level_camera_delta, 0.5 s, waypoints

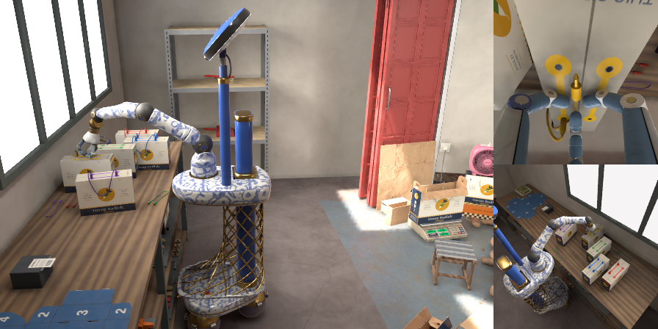R -902 845 2322, -34 94 -7, -33 -18 -93, 21, tips 0 -18 132, 16 10 132, -16 9 132. Base. Camera 1039, 0 36 93, 100 1 0

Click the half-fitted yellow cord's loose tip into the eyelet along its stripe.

R501502499500500500489t500506500i494496500m505497500 B500500500
